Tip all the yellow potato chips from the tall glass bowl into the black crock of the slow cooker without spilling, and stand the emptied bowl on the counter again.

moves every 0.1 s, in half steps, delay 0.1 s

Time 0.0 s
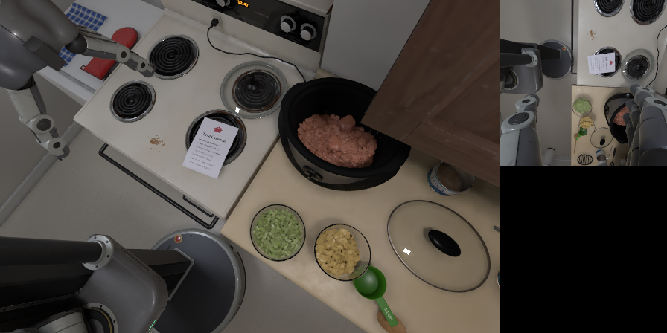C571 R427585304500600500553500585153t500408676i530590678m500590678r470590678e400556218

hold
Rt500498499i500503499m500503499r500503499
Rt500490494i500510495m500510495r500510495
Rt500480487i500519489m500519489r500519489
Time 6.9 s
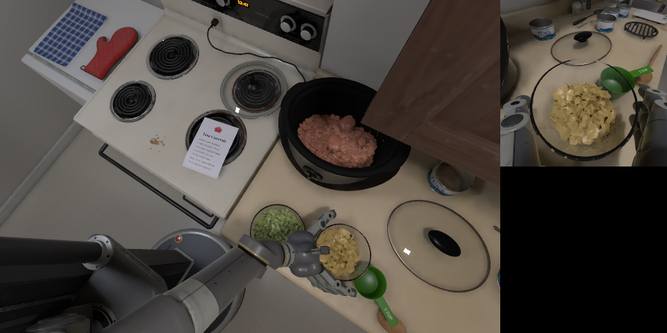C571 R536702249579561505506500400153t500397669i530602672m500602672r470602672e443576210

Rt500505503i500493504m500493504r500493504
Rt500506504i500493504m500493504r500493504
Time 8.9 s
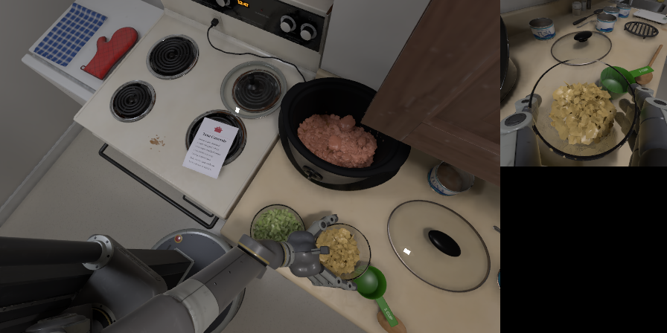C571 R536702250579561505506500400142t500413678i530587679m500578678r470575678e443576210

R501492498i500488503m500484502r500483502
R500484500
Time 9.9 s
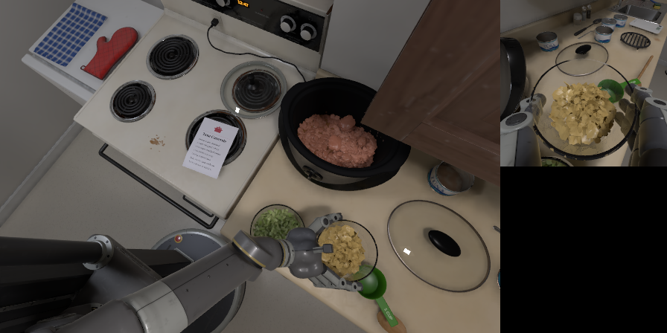C571 R536685250579562505506500400138t500416678i530584680m500577679r470574678e430567210

hold
hold
R497484505500502500500
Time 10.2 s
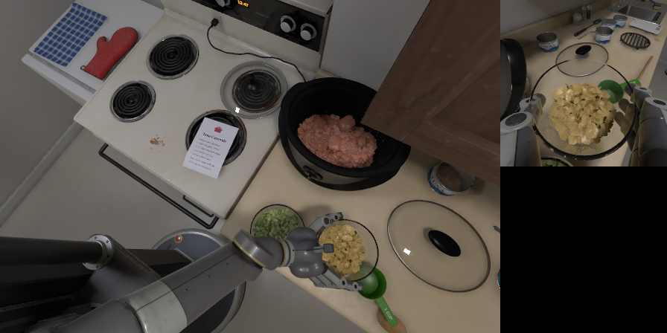C571 R536685250579562505506500400138t500416678i530583680m500577679r470573679e430567210

R492466512497506501500
R483442518492506502500
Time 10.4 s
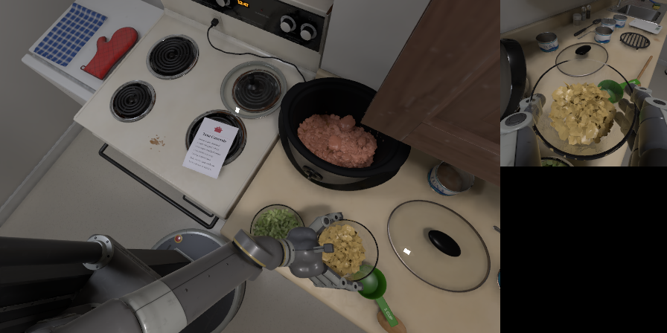C571 R536683251579562504505500400138t500415678i530583680m500576679r470573679e427566211

R474426521486506503500
R473424525481504504500t500514504i500491503m500484502r500484502e455480503
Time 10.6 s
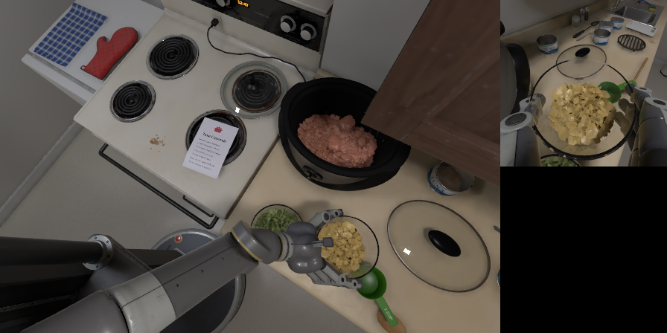C571 R534677253578562499503496400138t500415678i530583680m500576679r470573679e421563213

R476432529476500508500e473488497
R484438535472498510500
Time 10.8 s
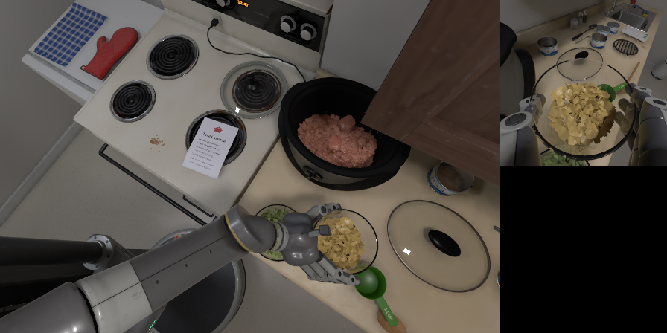C571 R531669256577564494502488401138t500415678i530583680m500576679r470573679e418561212

R492438545470496509500
R499442555468494508500t500514504m500484502
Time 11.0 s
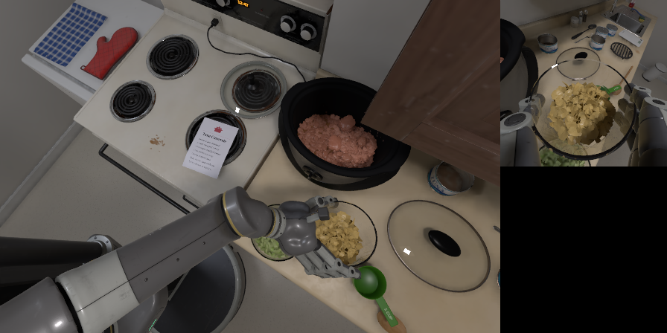C571 R529662260575565487504477403138t500415677i530583680m500576679r470572679e418561214

R508444560467494509500
R513446564468494508500
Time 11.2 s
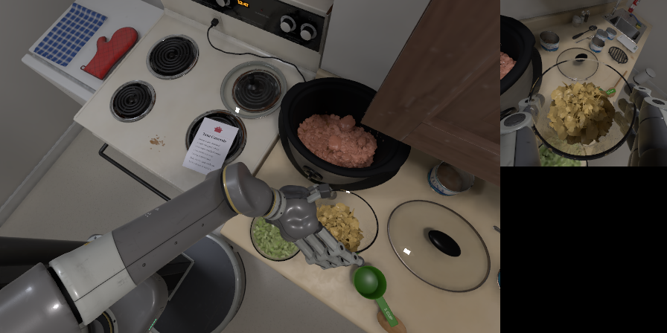C571 R530656266573566481507465406138t500414677i530582680m500575679r470572679e421563217

R515450568469492506500e544534542
R517454569469492506500
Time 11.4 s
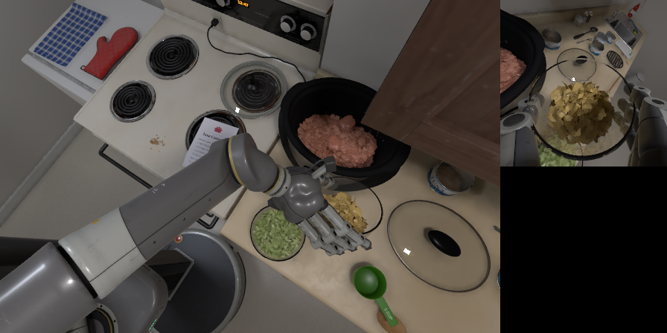C571 R531651273571565475511455412138t500414677i530582681m500575679r470571679e425567222

R521460569468492505500
R518466570468492505500t500514505i500494502m500486502
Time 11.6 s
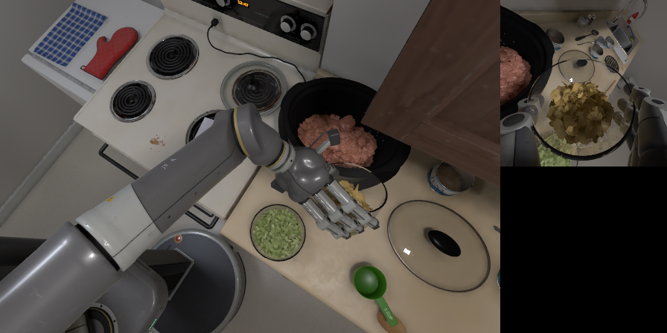C571 R533646281570564469515445418138t500413677i530581681m500574679r470571679e430572228

R517474569468492505500
R517480564467490502500
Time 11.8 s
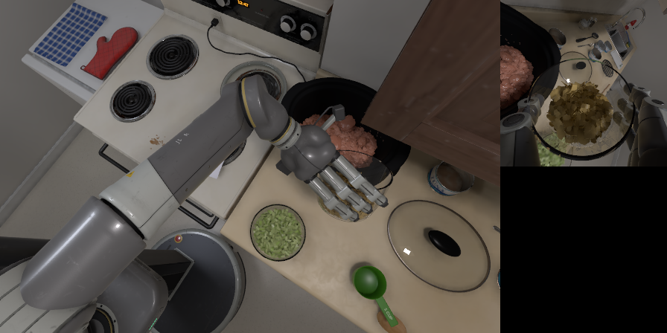C571 R535643289570562464519435426139t500413677i530581681m500574679r470571679e434579236

R516488559466490501500
R514494555466490501500
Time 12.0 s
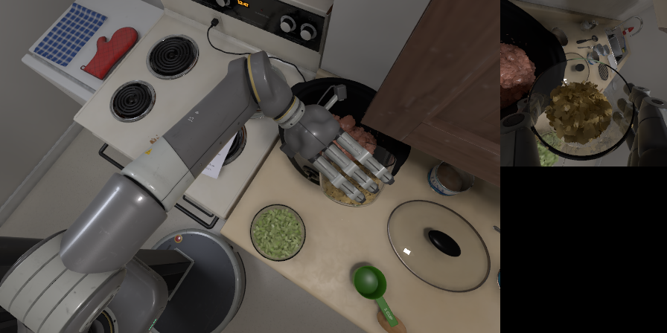C571 R537641296570558459523427436139t500412676i530581681m500574680r470571679e437586244

R510500553466490501500
R509502544466492501500
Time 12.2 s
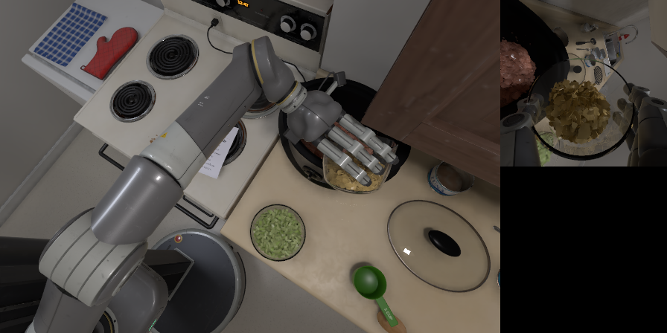C571 R539641302571553454526419447139t500412676i530581681m500574680r470571679e439595252

R506504538465492498500
R502502533465490498500
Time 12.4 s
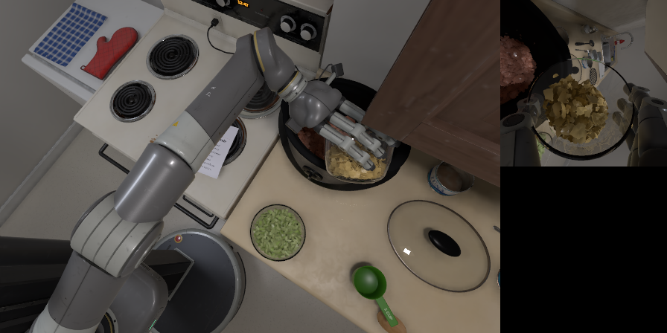C571 R540642307572548449529413459139t500412676i530581681m500574680r470570679e439603259

R501502527464490500500
R501498520465492498500
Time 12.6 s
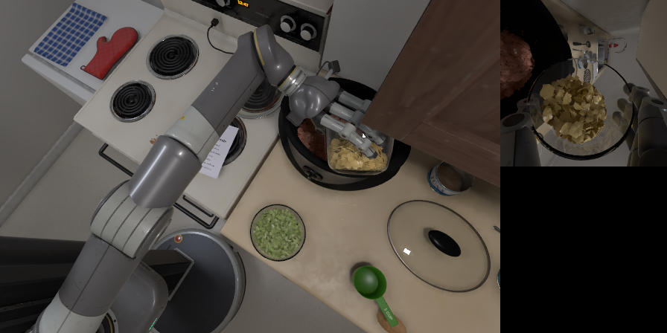C571 R540642310574541446530409473139t500412676i530581681m500574680r470570679e439610264

R499498516466492497500
R497496515466492497500
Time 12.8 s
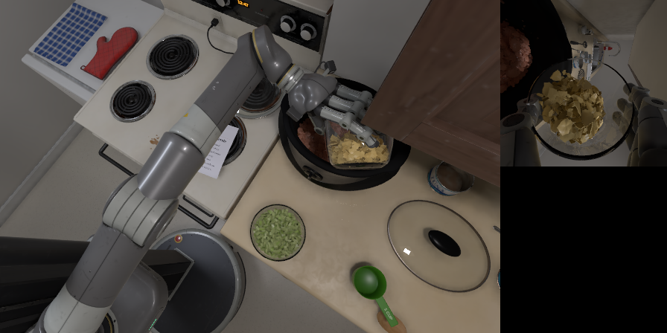C571 R541642312575533443531406486139t500412676i530581681m500574680r470570679e438615267

R497494512468494498500
R497494512471494497500t500524506i500492501m500488500r500489500
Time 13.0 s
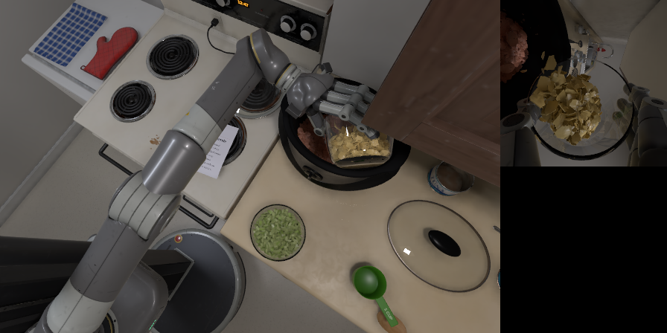C571 R541642314577525441530405499139t500412676i530581681m500574680r470570679e437619270

R496494509473496497500t500526505
R497492508475496498500
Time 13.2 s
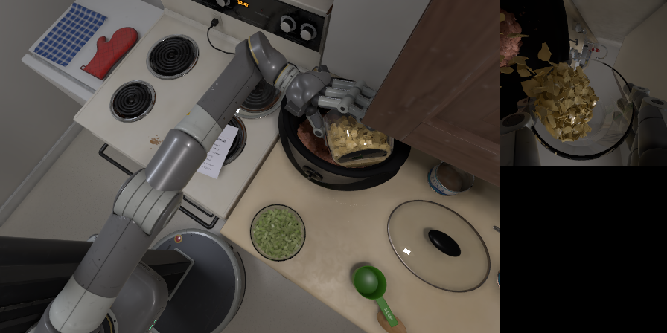C571 R540642315578518441530405510138t500414677i530580680m500574679r470571679e436622271

R496492509475496498500t500524504i500491501m500486501r500487501
R498490511475496498500
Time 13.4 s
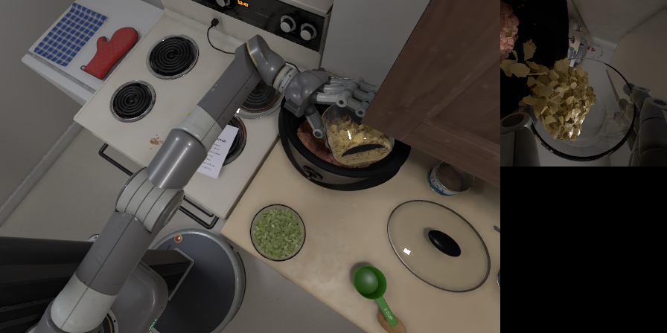C571 R540641316579513440529406519136t500416677i530580680m500575678r470571678e436624273

R497492512477496499500t500524504i500490502m500485502r500485501
R497492512478498497500i500491502m500484501
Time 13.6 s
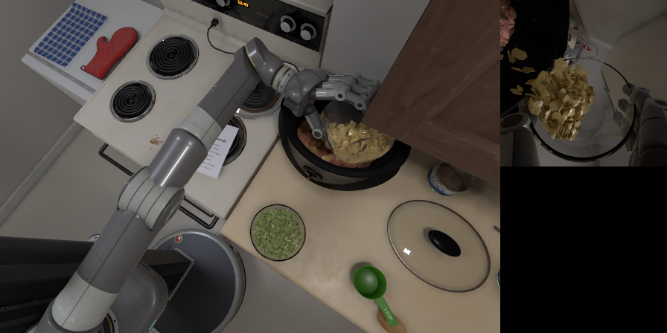C571 R540640318580506441528409530135t500417676i530579679m500575678r470571678e435626274

R498490513476498496500
R498492513476498496500
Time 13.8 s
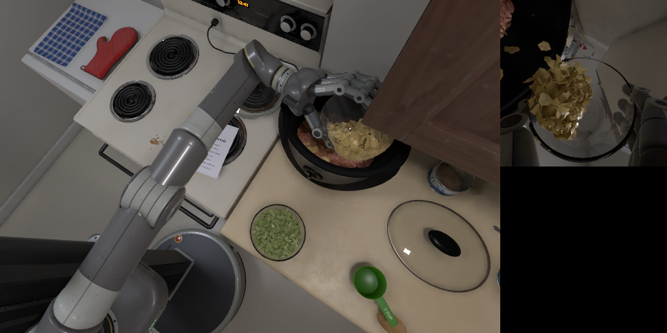C571 R540639319581501441528411536135t500417676i530578680m500574678r470571678e435630275

R501490510478498497500t500525504i500491501m500484501r500485500
R499490509478498497500
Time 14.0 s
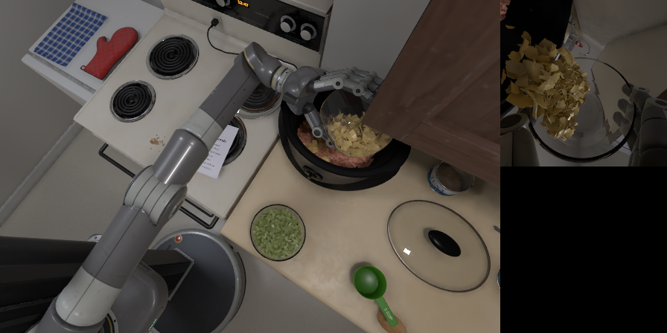C571 R540638321581495441526414544135t500417676i530578680m500574678r470571678e434633276

R499490509476498496500
R499492509478498497500t500526504i500490502m500482501r500483501
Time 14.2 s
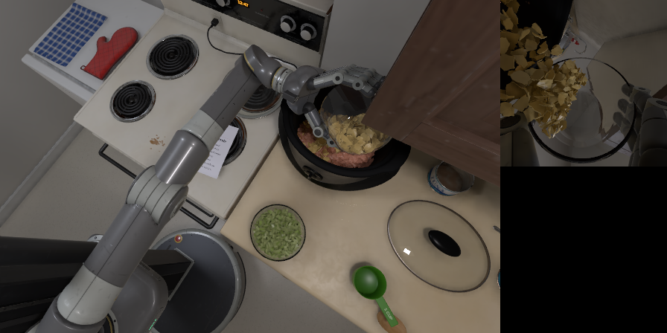C571 R540637322581488443525419553134t500417676i530577679m500574678r470571678e434635277

R499490504479498496500
R499490502482498498500
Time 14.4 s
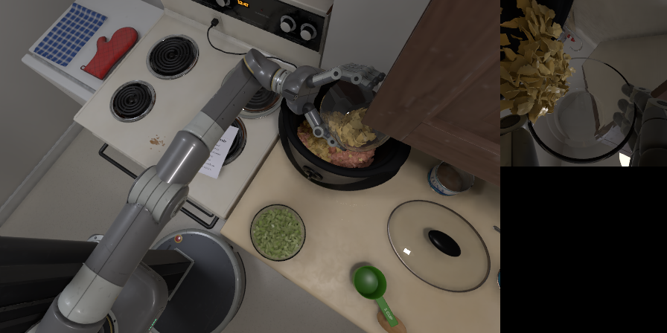C571 R540637323582484444524422558134t500417675i530577679m500574678r470571678e434634277

R500492500488500499500
R500494500494500498500
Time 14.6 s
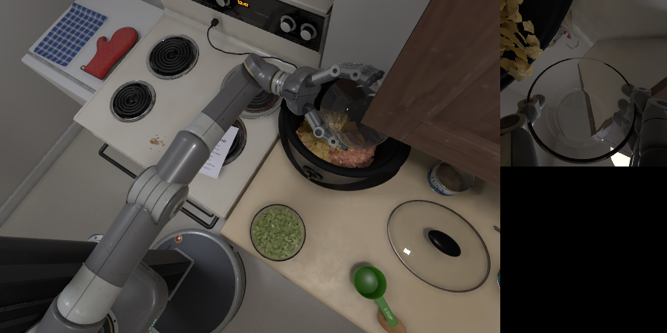C571 R540636323582480446524426563134t500417675i530577679m500574677r470571678e434634276

hold
R498496499498500499500
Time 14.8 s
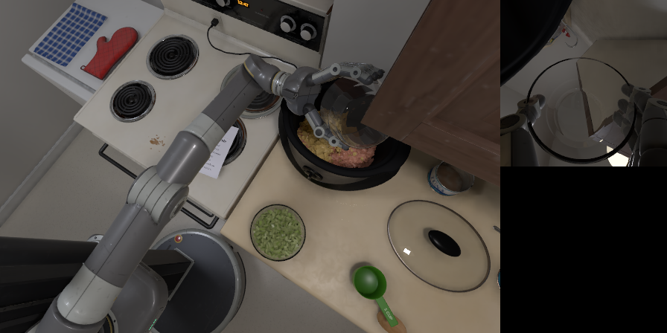C571 R540636324582479446523427564134t500417675i530577679m500574677r470571678e434634276

hold
hold
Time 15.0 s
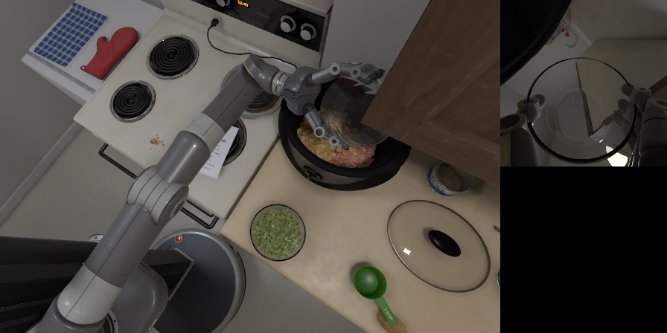C571 R540635323582478446523427564134t500417675i530577679m500574677r470571678e434634276

hold
hold
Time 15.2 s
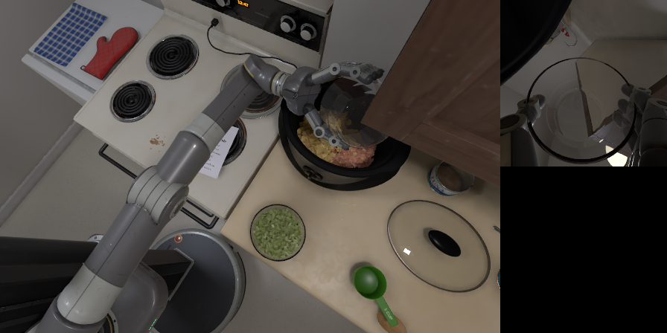C571 R540636324582478446523427564134t500417675i530577679m500574677r470571678e434634276

hold
R499500497504500501500
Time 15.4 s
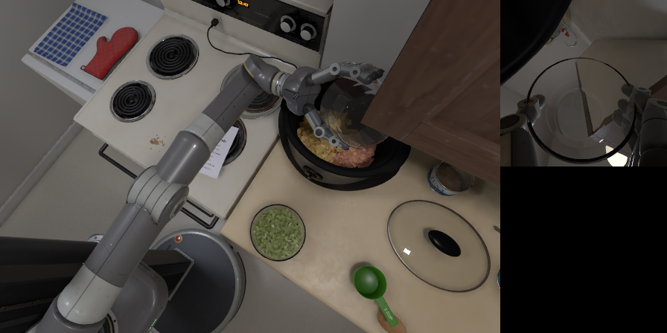C571 R540636323582479446523427564134t500417675i530577679m500574677r470571678e434634276

R499502494513500502500
R499504490525502502500
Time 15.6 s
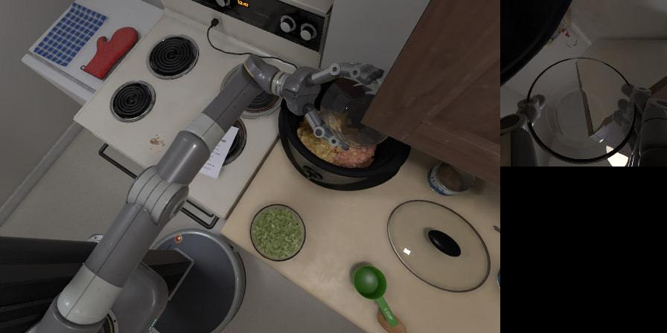C571 R540636323582481446523425562134t500417675i530577679m500574677r470571678e434634276

R498508484534502503500
R499512480543502504500
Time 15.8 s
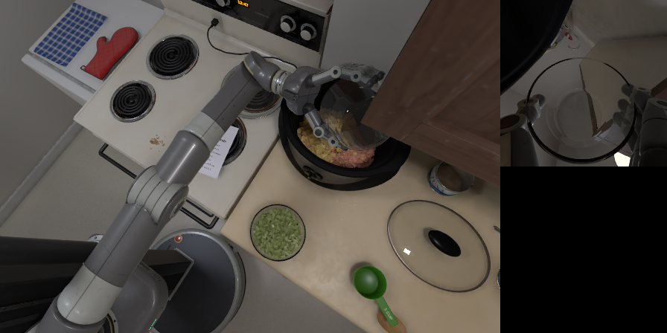C571 R540637322581488443525419553134t500417675i530577679m500574677r470571678e434633276

R500510471550504505500
R501510467553508504500
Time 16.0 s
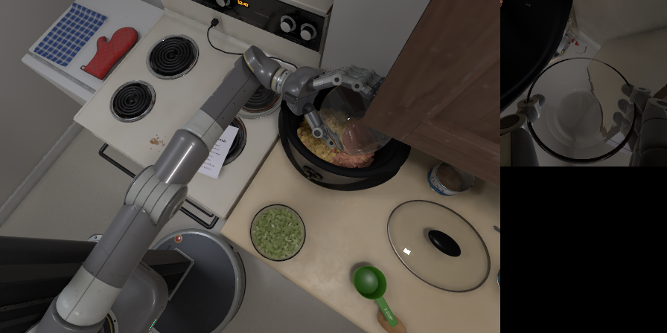C571 R540639320581499441526411537134t500417675i530577679m500574677r470570678e435627274

R501508469553508504500
R501506477550508505500
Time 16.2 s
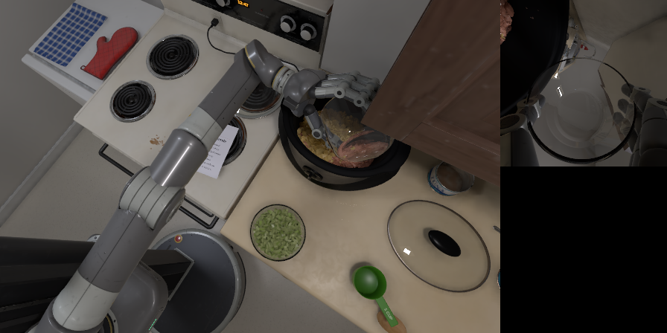C571 R540641316579513440528406517134t500417675i530577679m500574677r470570678e437621271

R501502477550510505500
R501498474551512503500
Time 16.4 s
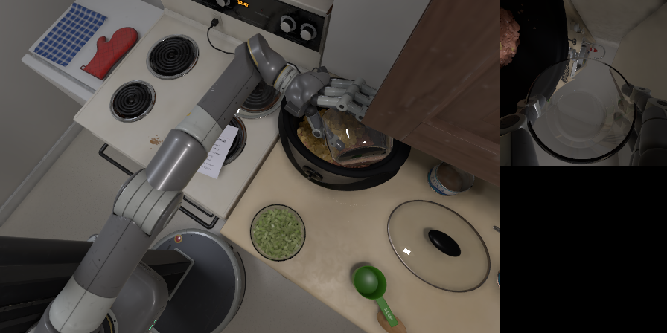C571 R540642314577526442530405497134t500417675i530577679m500574677r470570678e438616268

R498492467550512500500
R494488455550512497500
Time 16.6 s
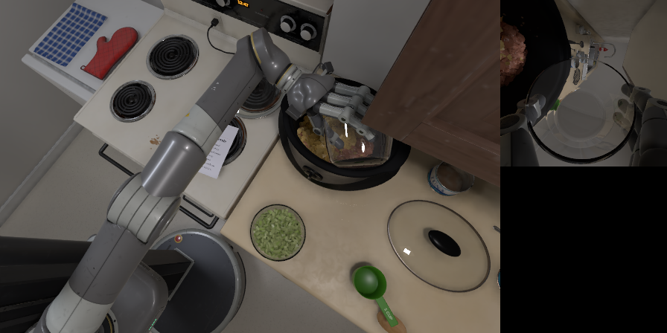C571 R541643311574537445529407477134t500417675i530577679m500574677r470570678e439608262

R489486445550512497500
R486488435549512499500
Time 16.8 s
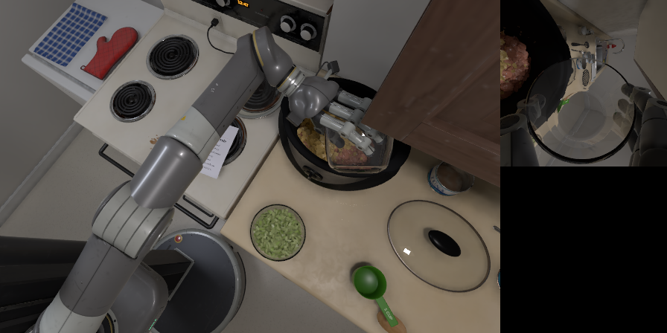C571 R540642306573546450526413458134t500417675i530577679m500574677r470570678e439596253

R481494427547512498500
R477504420545512497500
